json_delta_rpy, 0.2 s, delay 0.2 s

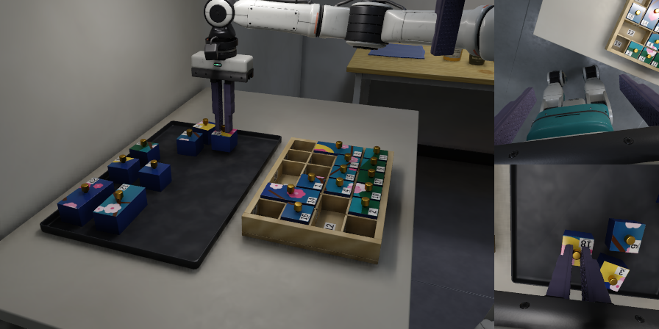R 494 -613 68, 1 0 -100, 86 -51 0, 12. L 301 -53 362, 0 0 -100, 0 -100 0, 128. Base. Camera 614 337 484, -16 -86 -48, -98 18 -1

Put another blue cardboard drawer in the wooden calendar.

{"right": {"position": {"x": -16.1, "y": 14.9, "z": 28.8}, "rotation": {"roll": 0.0, "pitch": 0.1, "yaw": 8.2}, "grip": 0.00}}
